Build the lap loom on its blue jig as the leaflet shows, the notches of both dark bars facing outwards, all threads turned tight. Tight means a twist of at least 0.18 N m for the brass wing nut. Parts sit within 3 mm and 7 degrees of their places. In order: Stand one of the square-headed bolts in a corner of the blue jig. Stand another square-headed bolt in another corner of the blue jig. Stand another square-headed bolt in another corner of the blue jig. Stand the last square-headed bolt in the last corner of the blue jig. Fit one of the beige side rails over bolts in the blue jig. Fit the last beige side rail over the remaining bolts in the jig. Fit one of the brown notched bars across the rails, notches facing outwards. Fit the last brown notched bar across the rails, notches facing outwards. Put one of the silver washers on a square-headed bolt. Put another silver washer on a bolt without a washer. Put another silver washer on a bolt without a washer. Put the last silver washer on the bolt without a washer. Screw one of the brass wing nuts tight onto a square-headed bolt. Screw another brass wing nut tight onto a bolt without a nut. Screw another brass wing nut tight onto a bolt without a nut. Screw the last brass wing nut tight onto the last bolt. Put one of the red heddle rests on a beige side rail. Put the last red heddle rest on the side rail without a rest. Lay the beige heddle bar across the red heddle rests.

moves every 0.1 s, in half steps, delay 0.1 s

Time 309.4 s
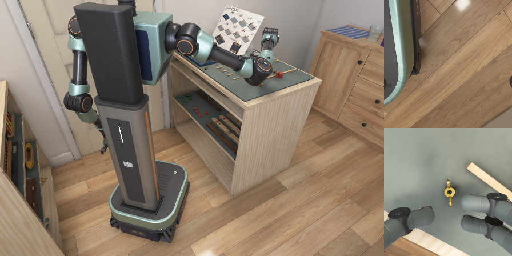C539 R597657557500600501536500593024t500479630i512520631m488520631e569613484 L370780522494600501404494528126t500575645i512426647m488426647e366652483

R498554500
R496548500
R498534498
R498520498
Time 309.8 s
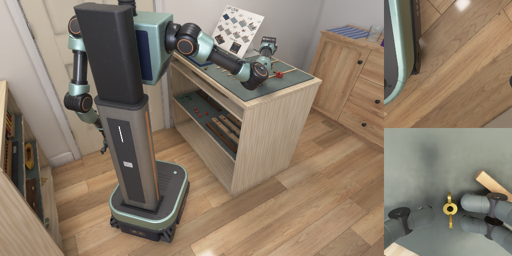C539 R597668557499600500533500594024t500479630i512520631m488520631e567618485 L370780522494600501404494528126t500575645i512426647m488426647e366652483

hold
hold
hold
R498500500500498498500t500506500i500496500m500495500
R498502502t500507500i500495500m500494499
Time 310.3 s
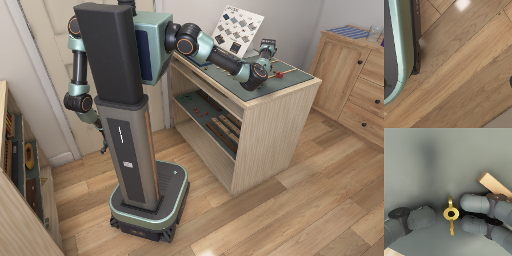C539 R598669557500600500533500594023t500479630i512519630m488520631e566619484 L370780522494600501404494528126t500575645i512426647m488426647e366652483

hold
Rt500504500i500495501m500494500
Ri500495500m500495500
Rt500502500i500495500m500495500
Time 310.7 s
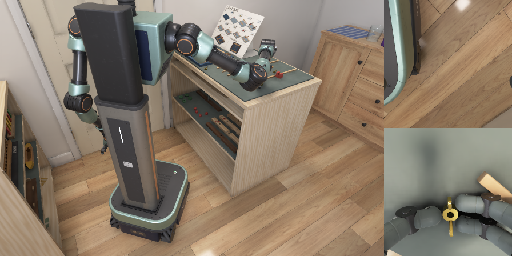C539 R598670557500600500532500595012t500485630i512514631m488514630e566620485 L370780522494600501404494528126t500575645i512426647m488426647e366652483

Rt500503500i500495500m500495500
R498498500t500499500i500495500m500499500
R498494498t500501499i500499499m500499499
R498490498t500503497i500498498m500498498
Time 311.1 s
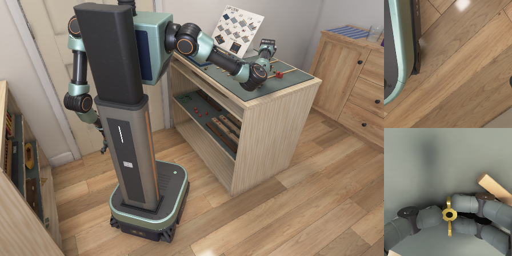C539 R598670557500600500532500595006t500486630i512510631m488510631e566620485 L370780522494600501404494528126t500575645i512426647m488426647e366652483

R498484498t500506496i500497497m500496497
R498478498
R498474498t500506498i500496498m500495498
R498474500
